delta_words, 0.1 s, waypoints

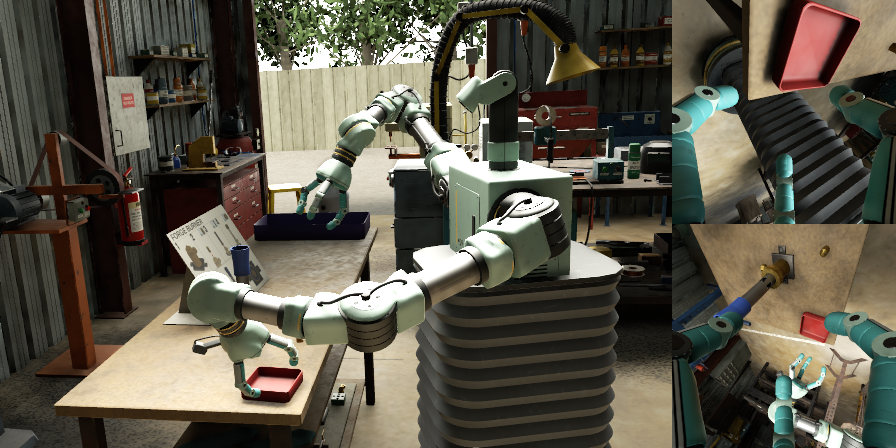R -71 327 1540, -50 84 -23, 70 23 -67, 81, tips 0 -49 147, 42 24 147, -42 24 147. L -165 550 1158, 30 82 49, -52 -29 80, 90, tips 0 53 147, 46 -27 147, -46 -26 147. Base. Camera 653, -1 22 97, 100 5 0

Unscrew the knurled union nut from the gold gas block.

R away 3 tipaway 0 open 1t500500500i500500500m500500500 L left 1 down 1 away 1 tipaway 0 open 1t500500500i500500500m500499500 B574423402
